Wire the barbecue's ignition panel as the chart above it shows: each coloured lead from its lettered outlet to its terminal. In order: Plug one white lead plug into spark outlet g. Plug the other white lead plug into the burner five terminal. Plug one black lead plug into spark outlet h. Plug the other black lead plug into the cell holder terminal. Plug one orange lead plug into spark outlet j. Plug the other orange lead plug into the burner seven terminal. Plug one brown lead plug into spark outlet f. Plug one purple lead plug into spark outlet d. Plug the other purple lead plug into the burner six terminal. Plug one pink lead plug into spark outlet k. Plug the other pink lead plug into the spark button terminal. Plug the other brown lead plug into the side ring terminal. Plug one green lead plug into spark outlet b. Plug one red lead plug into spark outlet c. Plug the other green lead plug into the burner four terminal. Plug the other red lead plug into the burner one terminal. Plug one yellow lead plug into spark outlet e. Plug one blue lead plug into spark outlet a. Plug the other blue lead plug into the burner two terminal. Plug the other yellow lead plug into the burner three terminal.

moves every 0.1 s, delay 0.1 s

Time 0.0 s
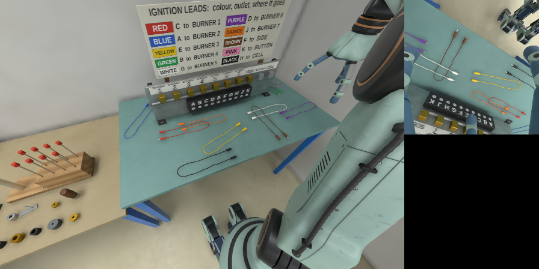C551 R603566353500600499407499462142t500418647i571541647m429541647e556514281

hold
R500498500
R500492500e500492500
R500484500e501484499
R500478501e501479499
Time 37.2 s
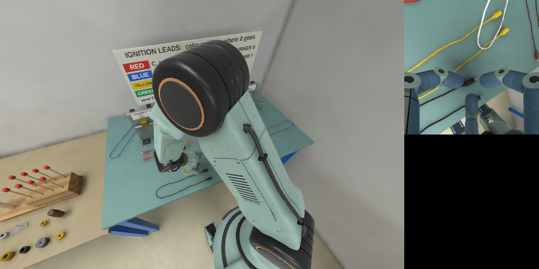C551 R494661328544583535583477449025t500479632i518510632m482510632e497530291

R499525484494516501500
R499525489495507498500
R499516495
R500505498
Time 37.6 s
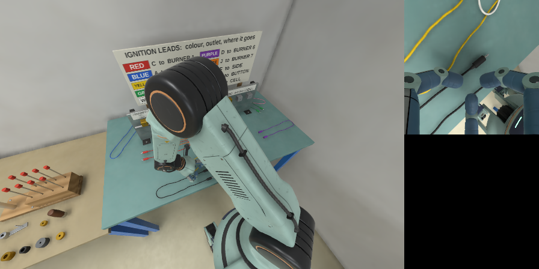C551 R494671321549585520571474435025t500479632i518510632m482510632e491537295

hold
hold
R514506506500498500500
R528512511500496500500
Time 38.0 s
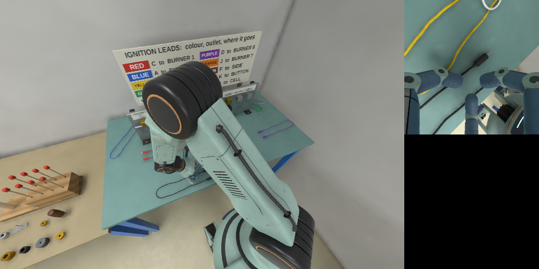C551 R494672321549585520572474436025t500479632i518510632m482510632e492537296

R528514511499495500500
R520514507500496500500
R511513504
R505512502500499500500
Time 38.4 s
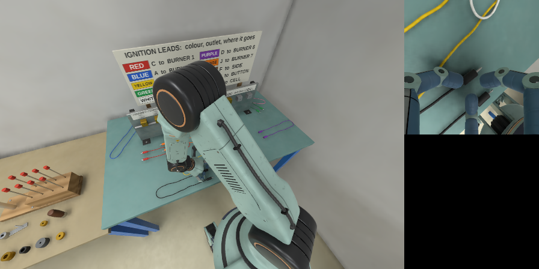C551 R505678325548585522575473440025t500479632i518510632m482510632e493540301

R502509501
R500506500
R500504500t500503499i497498498m503498498
R500503500t500505500i496498500m504498500
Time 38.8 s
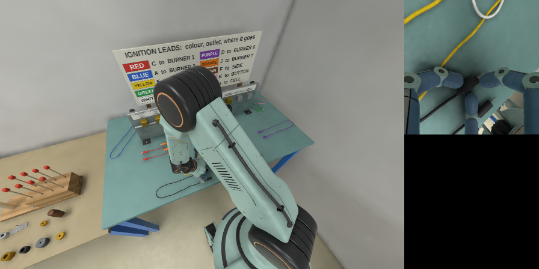C551 R505681326548585523576473440025t500479632i518510632m482510632e492543303

R500503499
R501504499t500504501i497498501m503498501
Rt500504501i496498501m504498501
Rt500504500i500500501
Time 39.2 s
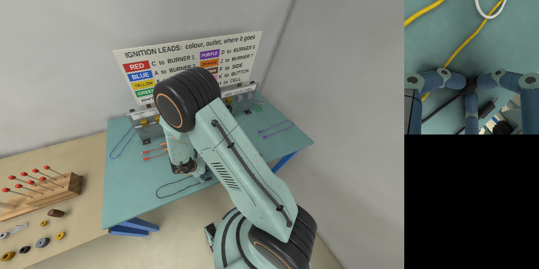C551 R505682326547585523576474440017t500483633i514508632m486508632e492543303

R501500499t500505500m500499500
R501498500t500500499i499500500m501499499
R501494500t500503497i495497497m505496496
R501489500t500504497i493496496m508495495
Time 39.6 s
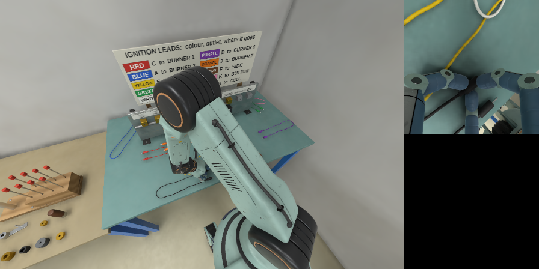C551 R505681326547585523576474440014t500486633i514508633m487508633e493542302

R500485500
R500484500i497498498
R500483500i498499499
R500484500t500505497i497499499m507494495
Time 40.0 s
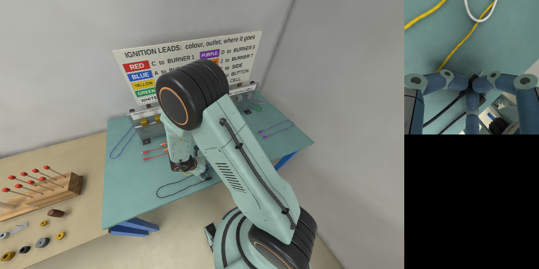C551 R505675326548585523576473440009t500486633i509505630m489508633e496536299

R500490500
hold
hold
hold
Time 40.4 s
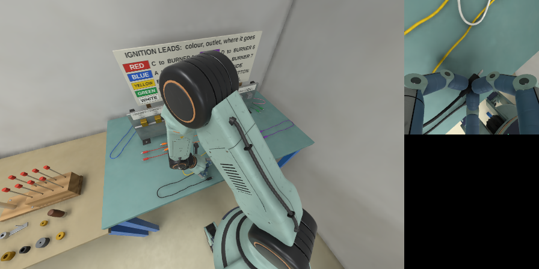C551 R505671326548585523576473440008t500486633i508505629m489508633e498534298

R501491504502497501500
R502481509504492502500
R505478516505486502500i500499500
R507479523506481501500
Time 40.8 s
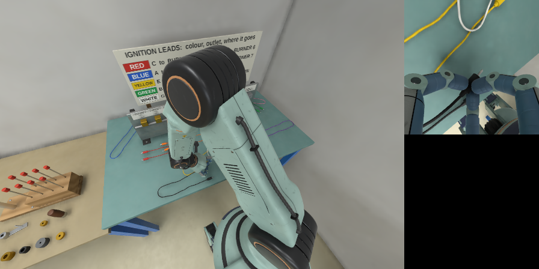C551 R506666329544585529581477446008t500486633i507505629m489508633e503529295

R507482527506480500500
R508485528506480499500t500506496i499499500m506493494
R509488529506481499500t500507495i498499499m507492493
R509490529505483499500i497499499m508492492
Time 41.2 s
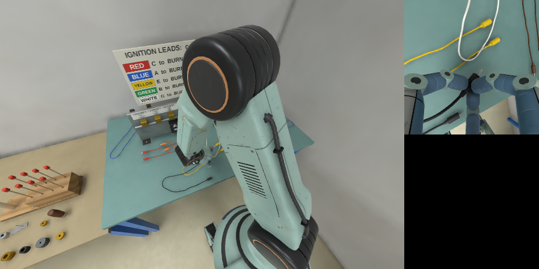C551 R509659341532582548594480471008t500486633i508504629m490508633e511524294

R510492529504484498500t500508495i497498499m508491492
R511493529504484498500
R511495528504484498500
R511496528503485498500
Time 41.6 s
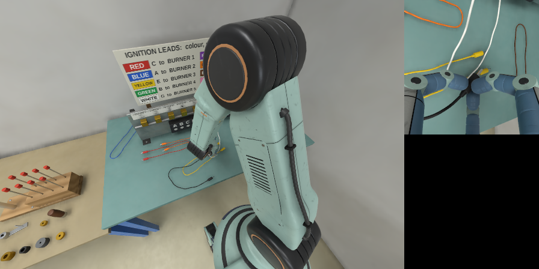C551 R513655354521578558598480493007t500486633i508504629m490508633e518523297

R511498528503485498500
R512499528503485497500t500506496i500500501m505492494
R512501528502485497500t500507495i499500501m506491493
R513502527502485497500t500506496i500500502m505492494
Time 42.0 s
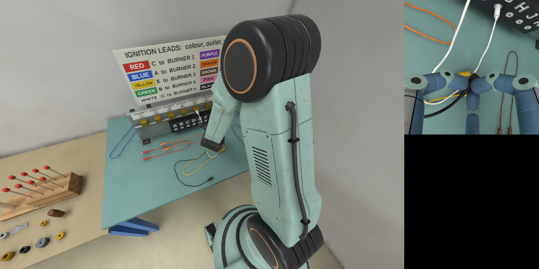C551 R517655366510576564596476514007t500486633i508504629m490508633e524524303

R513504527502485496500t500506495i500500501m506492493
R513505527501485496500
R513507528501485496500
R514509528501485495500m506491493
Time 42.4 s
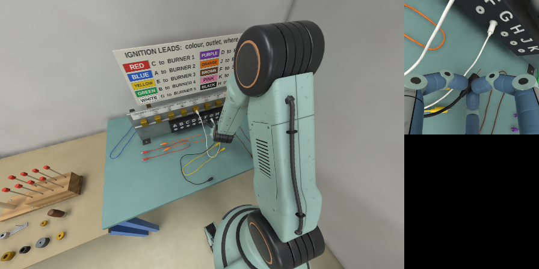C551 R523657378499575567589470535008t500486633i508504629m490508633e531528310

R514511529501484495500
R514513531501484495500t500506496
R512516536502486495500t500507495
R510519541503488495500
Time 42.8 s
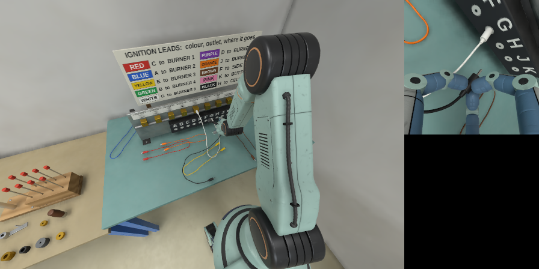C551 R528662392489574566576464553008t500486633i508504629m489508633e537536320

R503516538503493497500m507491492
R498510530504498500500t500508495i499499500m508490492
R496504516t500509494i498499499m508490491
R498501505t500509495i495497496m510493492
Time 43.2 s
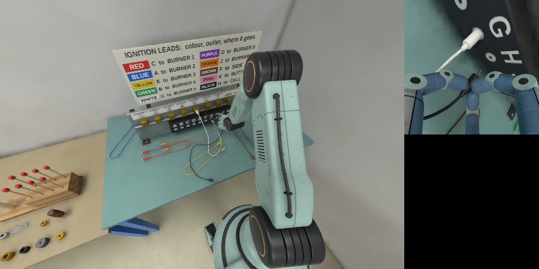C551 R529668406486572568571459558008t500486633i508504629m489508633e539544327

Rt500508496i496498498m509493494
Rt500506496i498499499m507494494
Rt500506496i498499500m507493494
Rt500507496
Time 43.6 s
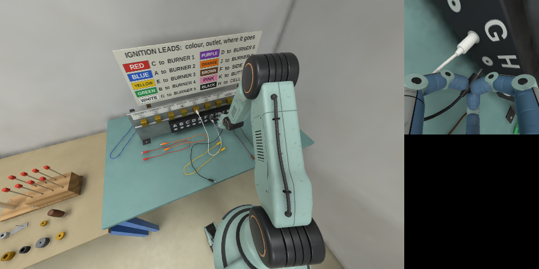C551 R529668407486571569571459558006t500487633i506504628m490508633e538544327

R498500502501501498500
R496500505502504495500
R495500506502505495500
R496500505i498499500m508492494
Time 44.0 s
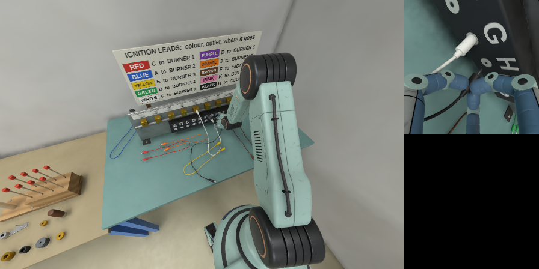C551 R528668408491571570571455554006t500487633i506504628m490509633e535545327

R498499505501501499500m507493494
R499500505
R498500504i497498499m508492493
R498500504t500508495m509492492
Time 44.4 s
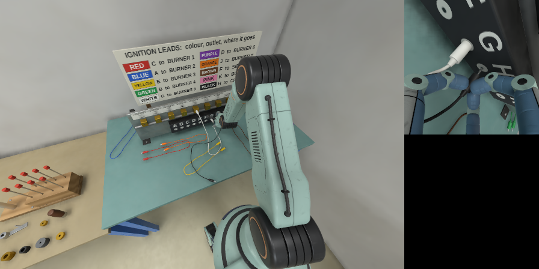C551 R527668410493570571571453553006t500487633i506504628m490509634e534545327

R499500504t500509494i496497498m510491491
R499500503i495497498m511491491
hold
hold
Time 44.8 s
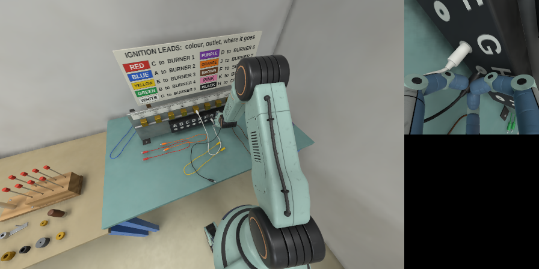C551 R527668411493570571571453553006t500487634i506503628m490508634e534546328

R499499504506500501500
R498498506510499503500
R498498506508499502500
hold
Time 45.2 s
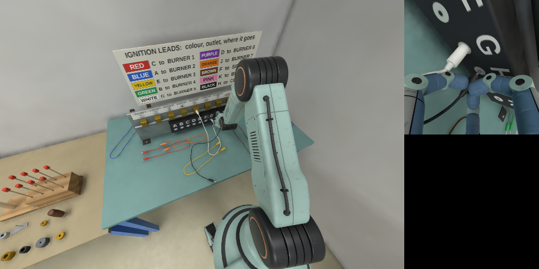C551 R527668412491564576571450550004t500486634i504502627m490508634e535547329

R498499505
R498500505t500510493
Rt500507495i501501501m507493493
R499499503t500501498i507504504m500497497
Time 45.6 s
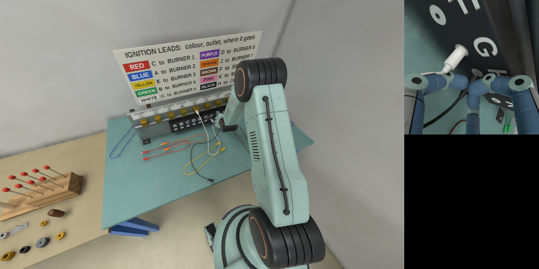C551 R526667412491563577571450549004t500486634i504502627m490508634e535548329

R499499502t500497499i511506506m495500499
R500500501501500501500t500496499i511506505m494500499
R501501499504498504500m494501499
R502501497507495507500t500497500i505503502m497501500
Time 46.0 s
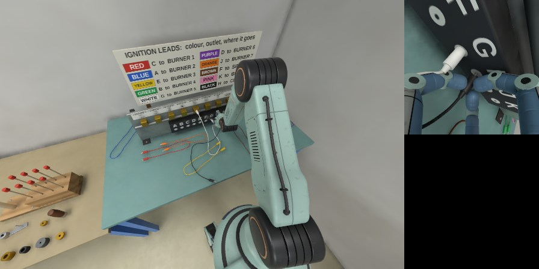C551 R527667412489561578571450549015t500484632i512507631m486508633e536548330

R503501495508494509500i504503501m499500500
R502501494508493509500i501501500m501500500
R502502494509493509500m501500500
R503502495508494509500
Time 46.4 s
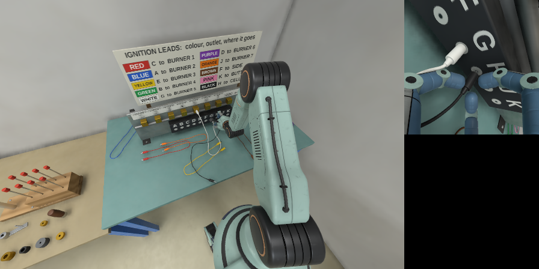C551 R527667410475550583573453550020t500482632i516509633m484509632e542553333

R502501497505496506500t500501500
hold
R500500500501499500500
hold
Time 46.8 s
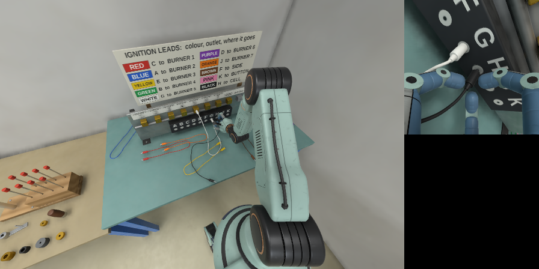C551 R527667409468542585574455551020t500482632i516509633m485509632e544556335

hold
Rt500505500i496497500m504498500
R500500499
R500500498i496497500m504498500
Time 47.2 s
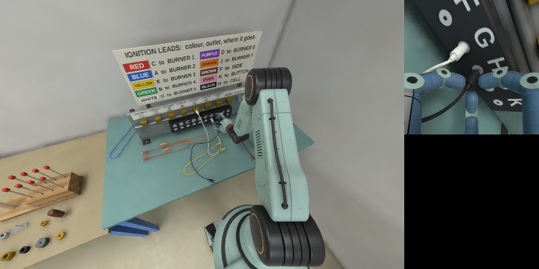C551 R527667409468542585573455551015t500485632i514508633m486508632e544556335

Rt500504500i495498500m504497500
R500499501t500504500i495498500m504497500
R499500502t500504500i495498500m504497500
R499500503t500499500i496497500m501500500
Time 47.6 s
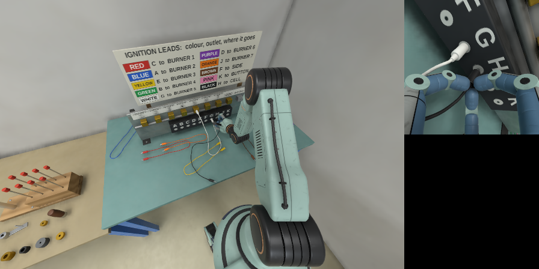C551 R527667409468542585573455551005t500489633i509505633m490506633e544556335

R499500504i496497500
R498499506t500501499i499499499m501499499
R497499507t500505497i496498496m506497496
R497499508
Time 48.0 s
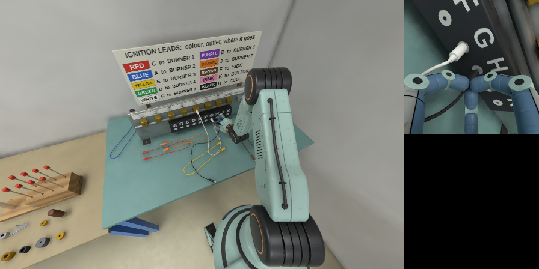C551 R527667410468542585573455551004t500488633i506503633m490505633e544556335

R497500509
R496500510
R496500510
R496500509
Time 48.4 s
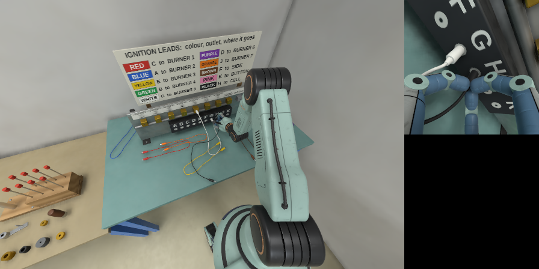C551 R526667411468542585573455551004t500488632i506504631m490506632e544556335

hold
hold
R498500505t500504499i497498499m505497498
R499500501t500501500i499499500m502499500
